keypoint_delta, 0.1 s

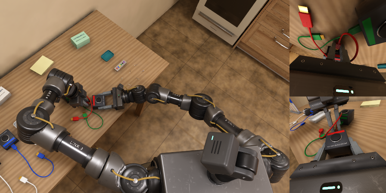R -59 1144 519, -93 34 -11, -11 0 99, 65. L -134 1145 510, 39 92 5, -11 0 99, 15. Camera 1172, 13 89 44, 99 -15 0

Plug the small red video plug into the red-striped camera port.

R500500500499501510501501490 L505502500502499486499499516
